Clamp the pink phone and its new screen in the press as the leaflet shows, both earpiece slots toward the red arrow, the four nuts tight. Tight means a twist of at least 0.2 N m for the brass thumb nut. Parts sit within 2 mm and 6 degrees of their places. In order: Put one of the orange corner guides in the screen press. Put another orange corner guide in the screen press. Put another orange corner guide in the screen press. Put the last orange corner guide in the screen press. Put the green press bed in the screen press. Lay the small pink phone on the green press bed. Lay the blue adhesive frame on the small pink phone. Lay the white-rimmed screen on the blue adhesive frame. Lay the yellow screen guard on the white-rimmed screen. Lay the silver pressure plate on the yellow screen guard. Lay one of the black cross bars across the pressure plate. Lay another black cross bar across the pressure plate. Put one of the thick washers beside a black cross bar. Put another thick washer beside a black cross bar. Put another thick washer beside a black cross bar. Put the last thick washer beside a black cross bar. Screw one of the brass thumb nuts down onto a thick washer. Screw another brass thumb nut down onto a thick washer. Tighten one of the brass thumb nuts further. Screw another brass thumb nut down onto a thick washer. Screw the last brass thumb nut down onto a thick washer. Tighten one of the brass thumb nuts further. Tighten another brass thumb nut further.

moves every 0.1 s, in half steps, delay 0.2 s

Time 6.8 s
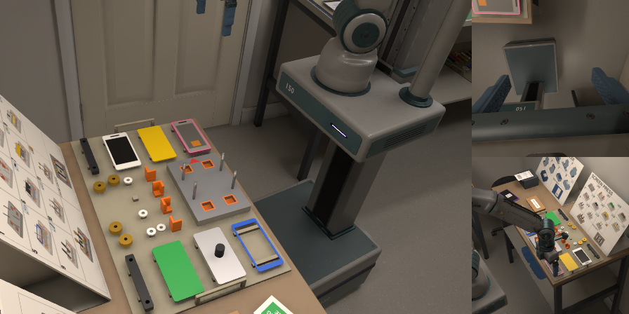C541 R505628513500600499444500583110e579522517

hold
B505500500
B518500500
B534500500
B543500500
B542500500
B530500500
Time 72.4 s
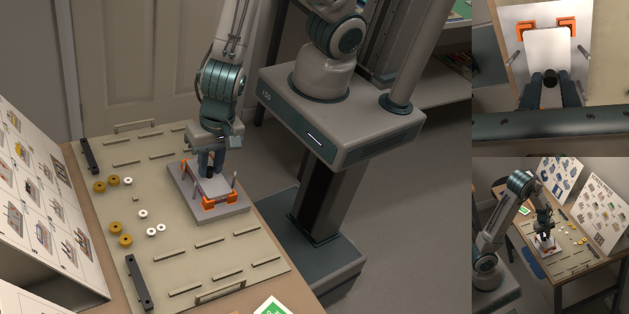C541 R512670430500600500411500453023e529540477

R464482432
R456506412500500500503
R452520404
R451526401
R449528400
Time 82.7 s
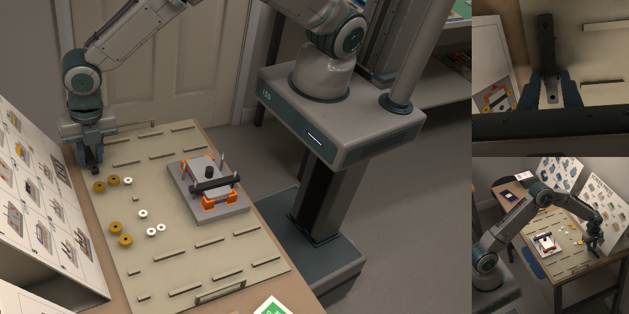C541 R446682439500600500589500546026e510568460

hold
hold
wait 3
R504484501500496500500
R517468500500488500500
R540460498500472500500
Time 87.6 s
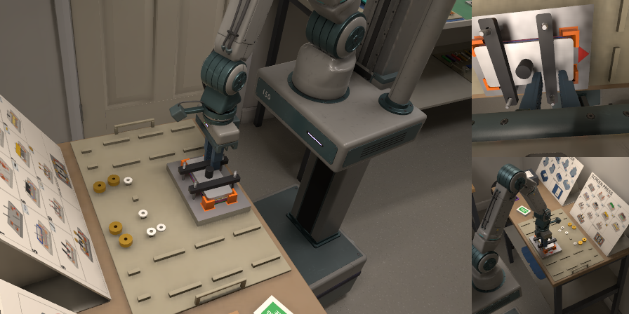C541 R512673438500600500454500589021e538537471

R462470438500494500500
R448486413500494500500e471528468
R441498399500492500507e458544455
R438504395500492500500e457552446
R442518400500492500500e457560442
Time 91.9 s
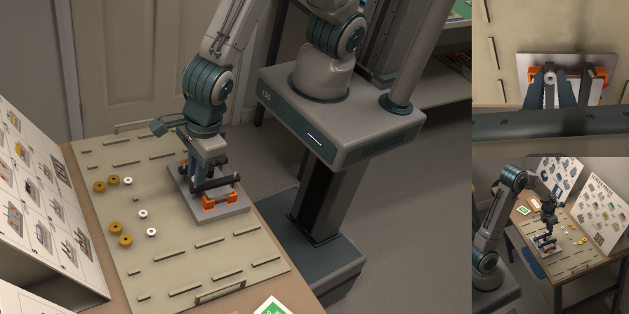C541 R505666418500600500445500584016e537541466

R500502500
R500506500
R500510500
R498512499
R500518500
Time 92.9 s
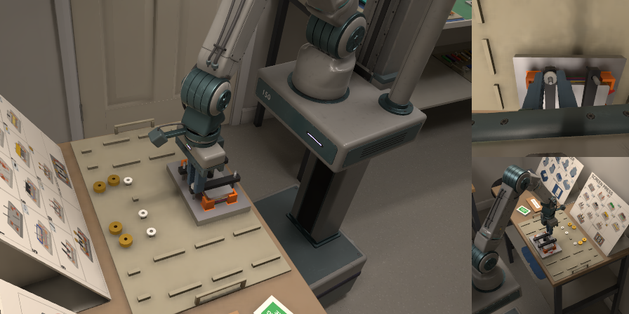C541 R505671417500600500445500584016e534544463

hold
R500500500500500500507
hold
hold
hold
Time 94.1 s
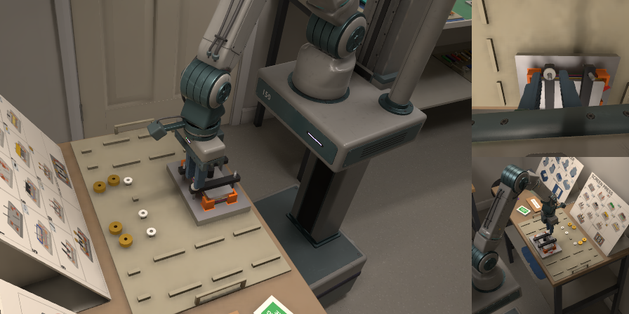C541 R503666417500600500445500584023e535542465

R418540464
R424542465
R442534475
R461524486
R481510492
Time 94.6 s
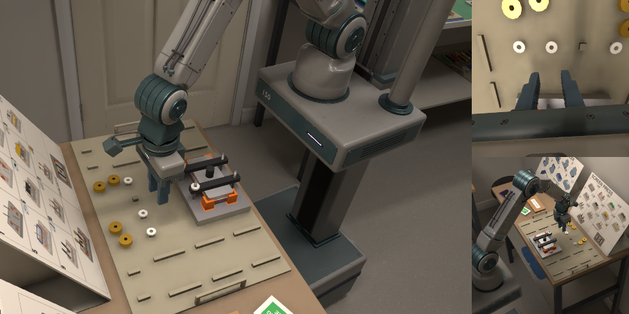C541 R485673408500600500445500584028e524554458

hold
R500500500
hold
R500502500
R501516498
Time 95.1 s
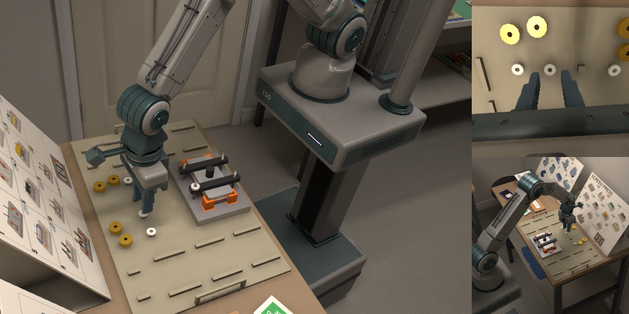C541 R480676406500600500445500584028e521559456

R501530498
R500532500
R500526500
hold
R500504500
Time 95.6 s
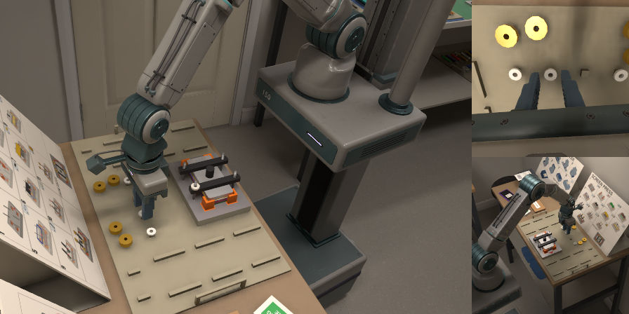C541 R480681406500600500445500584028e519561455

hold
R499500502500500500485
hold
hold
hold
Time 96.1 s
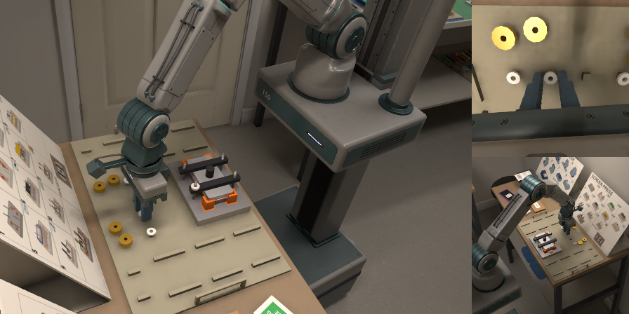C541 R480683406500600500445500584017e519562454

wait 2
R504484505
R509466511
R525450531
R537442552
R549440567
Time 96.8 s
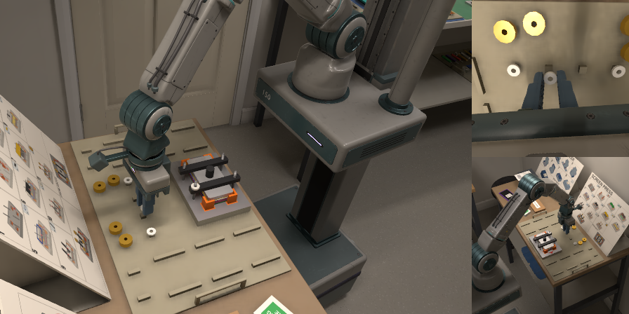C541 R481678408500600500445500584017e520560456

R554446573
R552458572
R545470565
R533492544
R517512524
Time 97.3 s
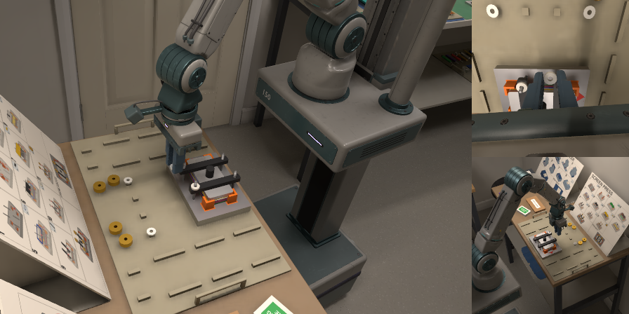C541 R494664426499600499445500584017e531542469

R506514509
R502506504
hold
hold
R500502500
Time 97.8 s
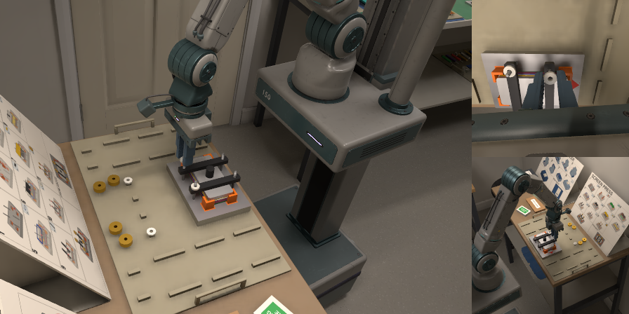C541 R498666431500600500445500584017e534539472

R503504499
R503508499
R500512500
R499518502
R500522500
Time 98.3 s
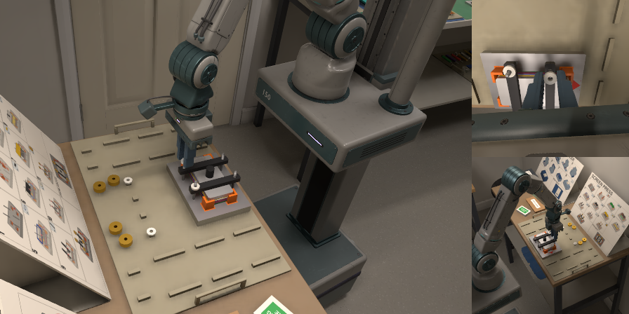C541 R498667431500600500445500584017e534539472

R500518500
R500510500
hold
hold
R500500500500500500510
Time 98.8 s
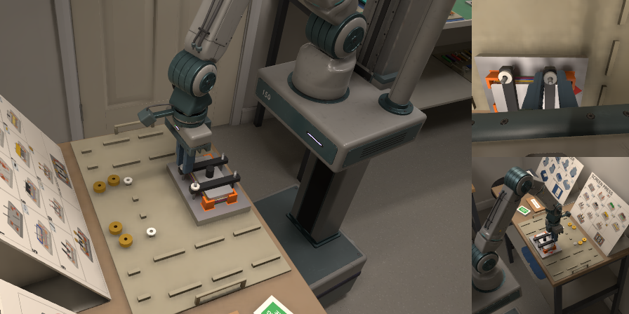C541 R498671431500600500445500584017e532542470

R500500500500500500506
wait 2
R500498500
R499482502
R496468499
R479468498500502500500
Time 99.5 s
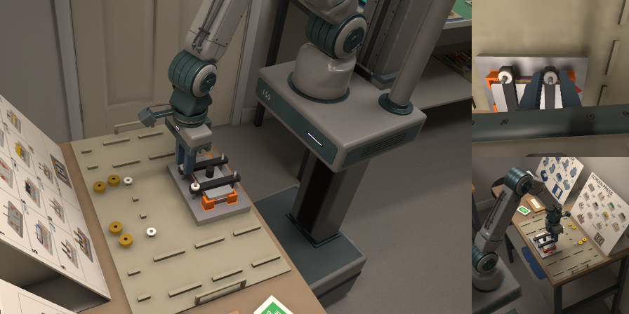C541 R498671431500600500445500584023e532541470

R458482498500504500500
R431508494500506500500e458524501
R414530495500508500505
R407544495500510500500
R412544493500510500500
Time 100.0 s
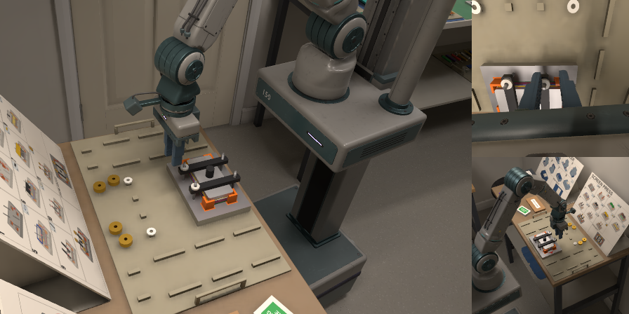C541 R489666430500600500447500585023e529542472

R431534494
R453522497499504502500
R477510499
hold
hold
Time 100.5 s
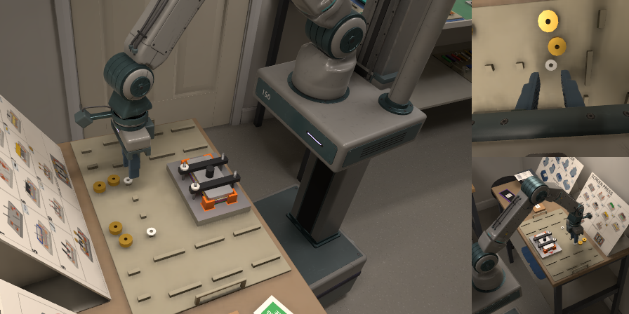C541 R469676428500600500453500588028e515555469

hold
hold
hold
R501516498
R501532498
R501534498
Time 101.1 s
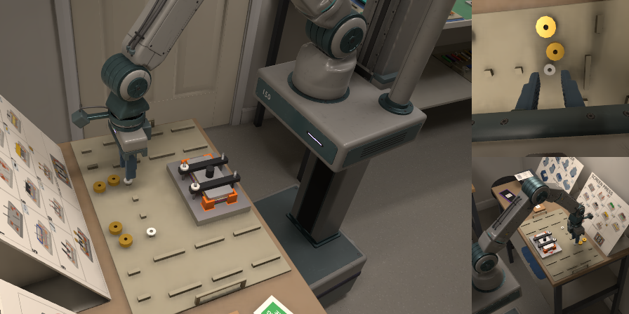C541 R468676428499600500454500589028e515555469

R500526500
R500514500
hold
hold
R500500500500500500485
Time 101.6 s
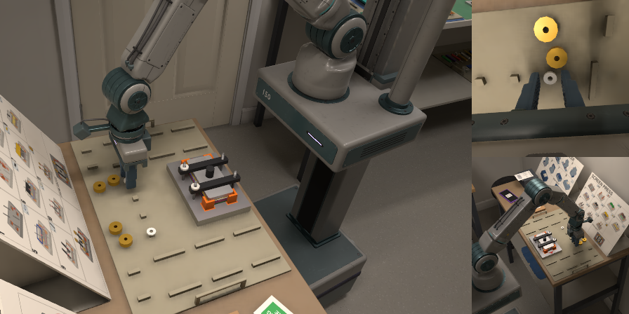C541 R468683428500600500454500589028e513559466

R500500500
hold
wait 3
R500478500
R504452501
R527430506
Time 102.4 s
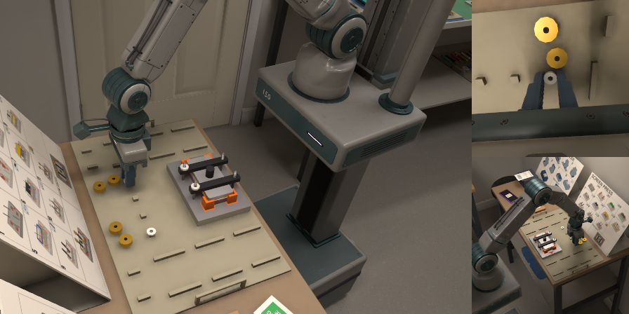C541 R468683428499600500454500589017e513559466

R555426516
R586438523
R610458527
R621474532
R623482533
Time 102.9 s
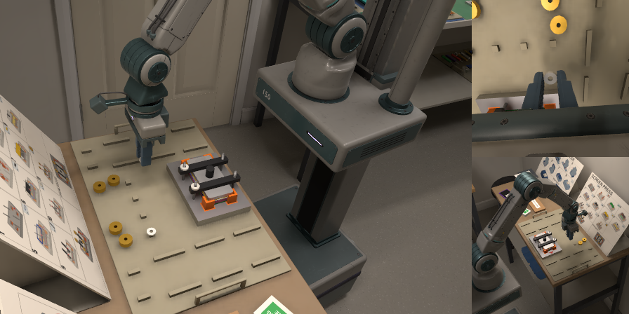C541 R480667431499600499454500589017e524545472

R621488532
R613496529
R585512521501498498500
R551522513
R523518506
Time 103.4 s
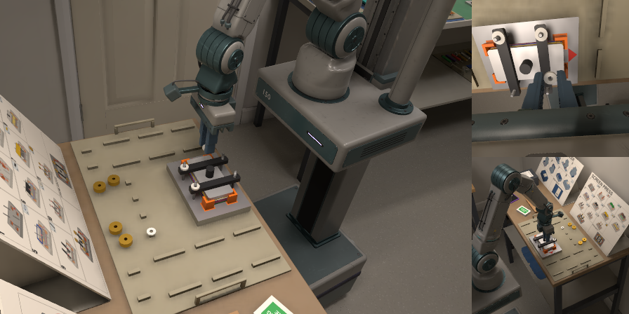C541 R512662440499600499454500589017e544532478

hold
hold
hold
R498502499
R499506502
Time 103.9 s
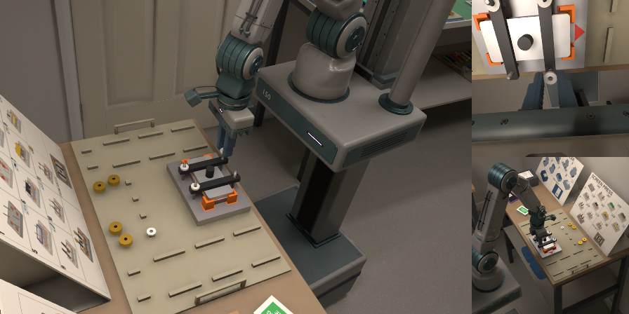C541 R518666442500600500453500588017e545532477

R499508502
R500512500
R500518500
R500522500
R500518500
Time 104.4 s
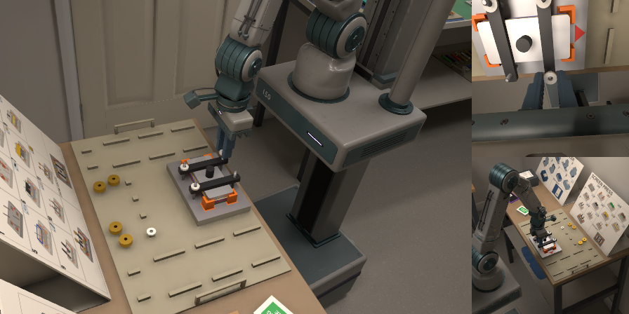C541 R518667442500600500453500588017e544533476

R500510500
hold
hold
R500500500500500500510
R500500500500500500506
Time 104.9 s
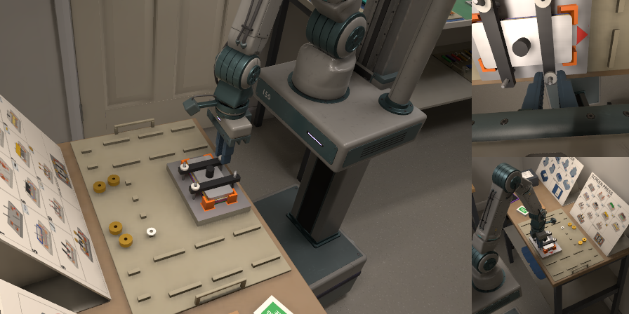C541 R518671442500600500453500588017e542534473

hold
hold
R500498500
R498484499
R495468494
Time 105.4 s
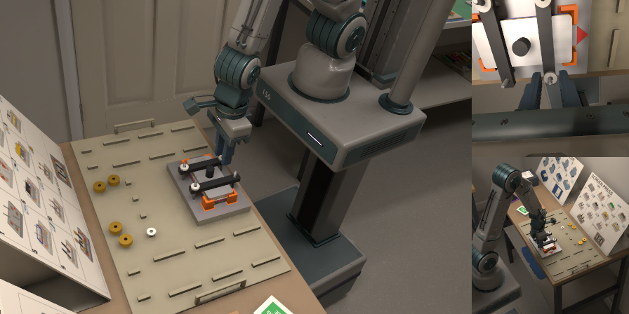C541 R518671442500600500453500588023e542534473

R482464473
R464472449
R447486425
R437496411500500500505
R433502406
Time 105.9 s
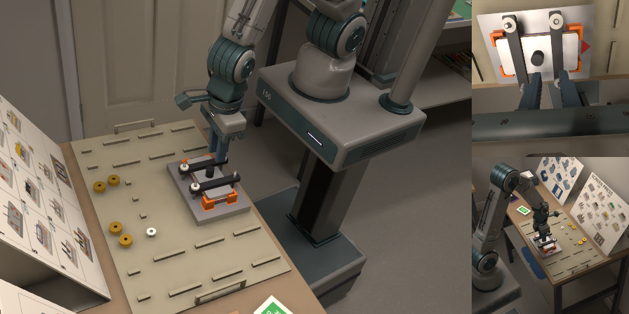C541 R513664434500600500453500588023e544533475

R431506407500502500500
R432510408
R434514409
R441528416
R449544429
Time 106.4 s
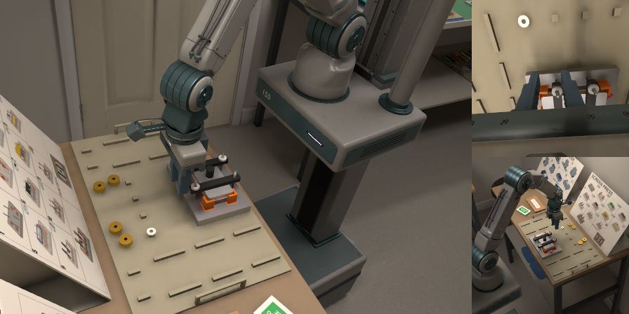C541 R495665408500600500454500589028e533545461

R467550456
R485542480
R496524495
hold
hold
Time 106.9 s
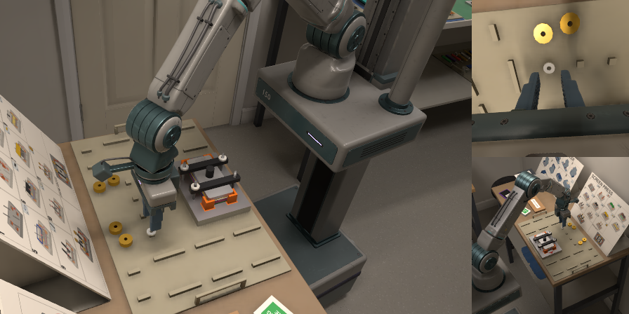C541 R486676395500600500454500589028e525561450

hold
R498516499e490510500
R499530497
R499534497
R501524498
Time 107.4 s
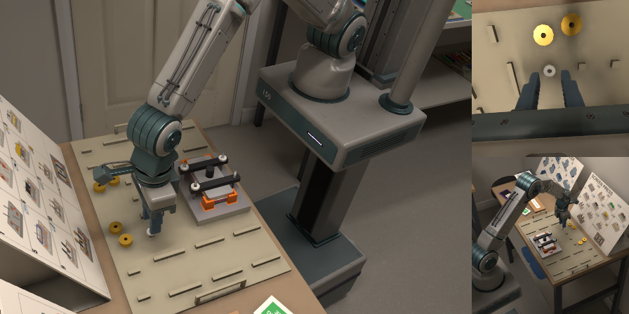C541 R486678395500600500454500589028e524562450

R502514501
hold
hold
R500498500500500500485
hold
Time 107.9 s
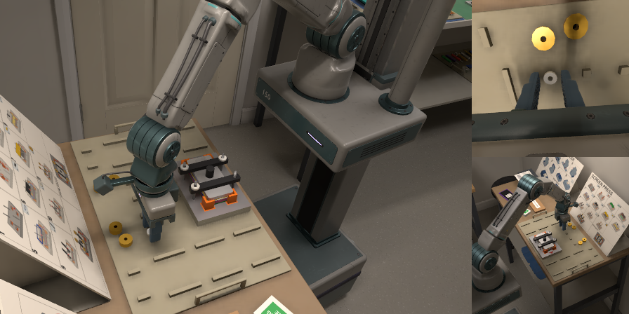C541 R486683395500600500454500589028e522565448

hold
hold
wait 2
R500478500
R503454502
R523432520
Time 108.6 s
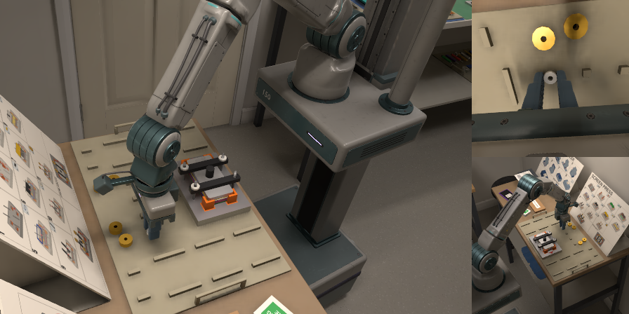C541 R486682395500600500454500589017e522565448

R546426539
R570438557
R589458573
R597474578
R599480582
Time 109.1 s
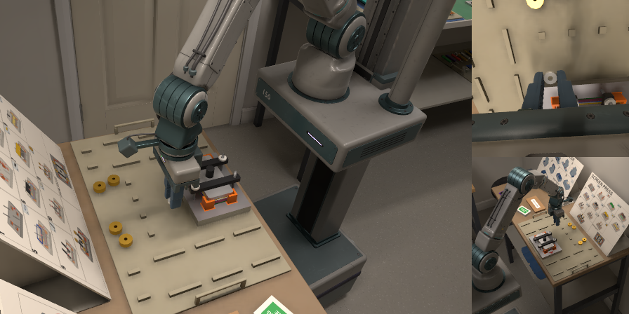C541 R497666404499600500454500589017e531550457

R597486581
R591496576
R567512555
R539522531
R517518514
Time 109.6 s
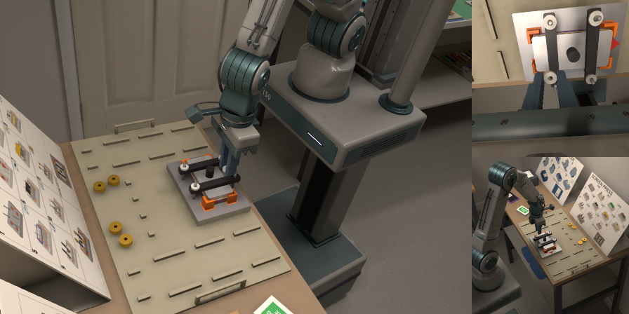C541 R522663426499600499454500589017e547534470

hold
hold
hold
R498504499
R498506499
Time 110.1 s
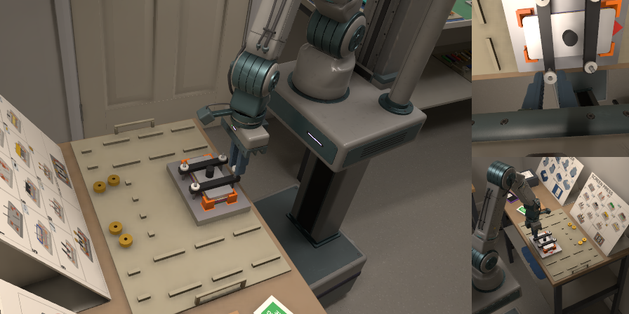C541 R525666428500600500454500589017e548534470

R500508500
R500512500
R500518500
R500522500
R500518500
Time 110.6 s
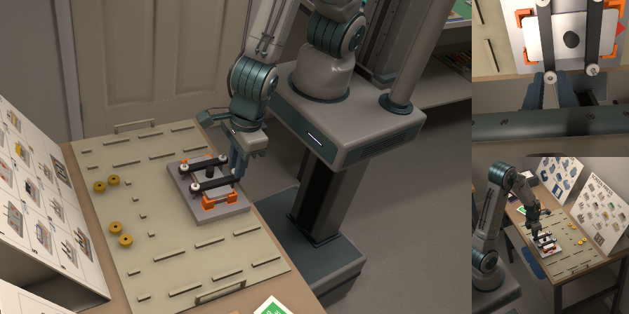C541 R525668428500600500454500589017e547534469

R500510500
hold
hold
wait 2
R500500500500500500510
R500500500500500500506
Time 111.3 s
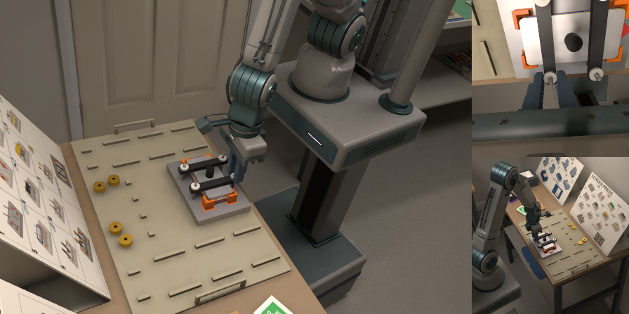C541 R525671428500600500454500589017e545536466

hold
hold
R500492500
R500472500
R492456497500492500500
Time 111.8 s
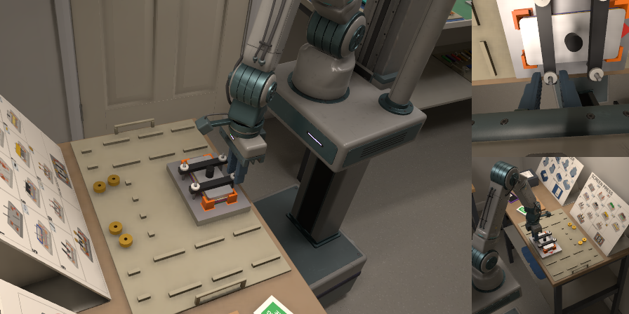C541 R525671428500600500454500589023e545536466

R476454489500474500500
R457466478500456500500
R442486468500440500500
R434502462500430500512
R429510462500428500500
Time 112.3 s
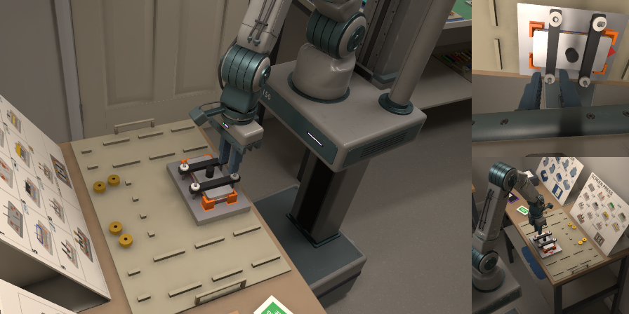C541 R519661425500600500435500576023e546534472

R429512462500428500500
R431512463500428500500
R431512463499426502500
R431512463499426502500
R431512463499428502500
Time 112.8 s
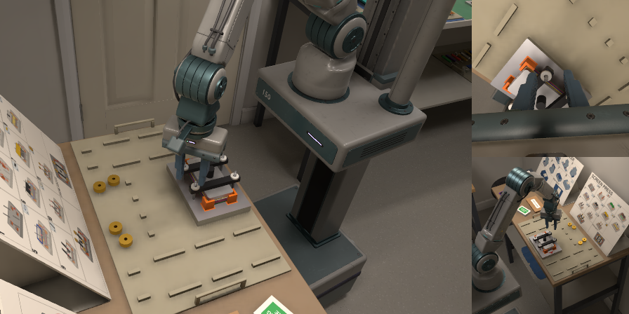C541 R500664414500600500402500518035e530543469

R432512461499428502500
R431512463499428502500
R431512463500428500500e442562499
R433516464500430500500
R434524465499432502500
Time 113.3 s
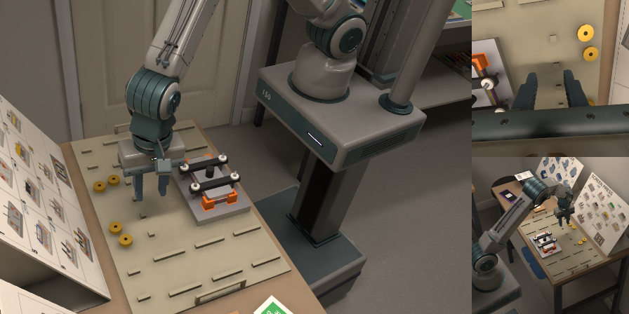C541 R482667403500600500413500451035e515556468

R445530470499442502500
R465536481499462502500
R482532490499480502500
R495516497
hold
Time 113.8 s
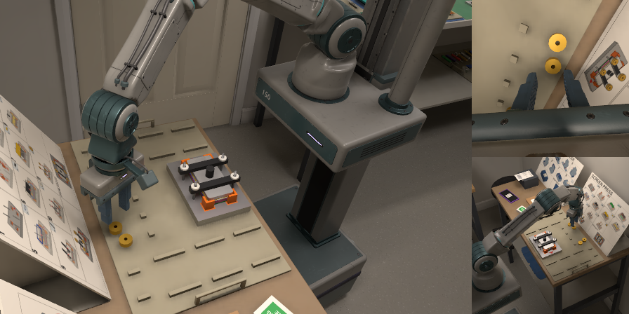C541 R469675396500600500447500415035e503573465

hold
hold
R501516498500498500500
R505532496500496500500
R505540496
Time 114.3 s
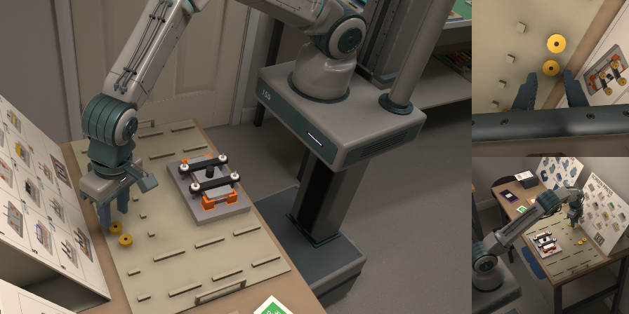C541 R468676395499600500449499414035e503575465

R503536499
R500520500
R500506500
hold
R500500500500500500484
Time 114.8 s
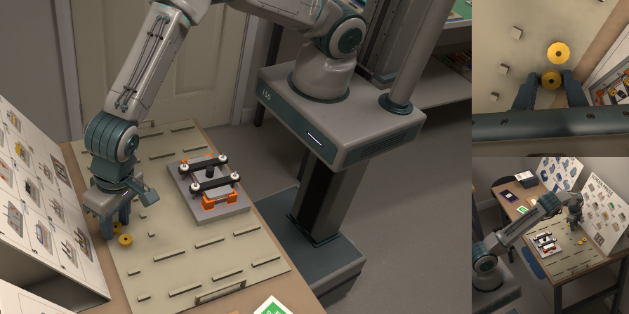C541 R469684395500600500450500413035e501579462

hold
hold
hold
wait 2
R501480503500498500500
R505460506500494500500
